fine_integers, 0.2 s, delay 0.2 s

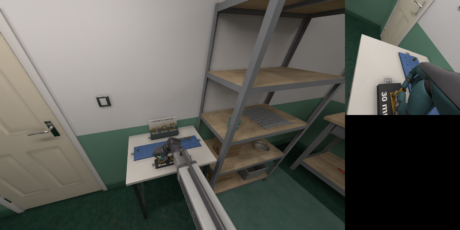R 575 327 51, 1 -1 -100, 33 94 -1, 0, tips 17 37 103, 19 59 104, 7 32 74, -8 29 67, -17 31 59. Base. Camera 43 180 783, 84 8 -53, 9 -100 0
57514,32663,5129,5225,30875,-112,0,1744,3687,10342,1935,5864,10395,678,3197,7365,-782,2896,6680,-1651,3130,5860,0,0,0

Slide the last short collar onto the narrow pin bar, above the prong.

57495,32746,3529,5212,30874,-112,0,1762,3902,10234,2036,5364,10095,678,3297,7266,-782,2896,6380,-1581,3148,5930,3,2,1
